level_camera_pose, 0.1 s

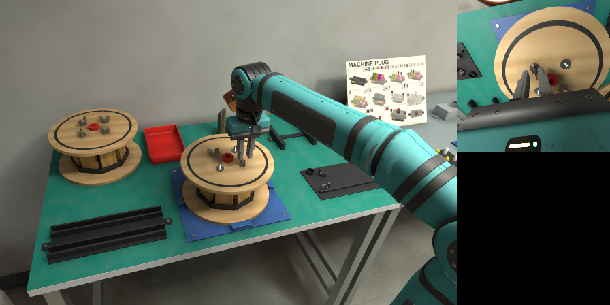R 72 546 727, 0 100 0, -93 0 -38, 18. Camera 728, 3 60 80, 100 -5 0
R518636432500600500407500462018

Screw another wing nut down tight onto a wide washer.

R517638432500600500407500462018
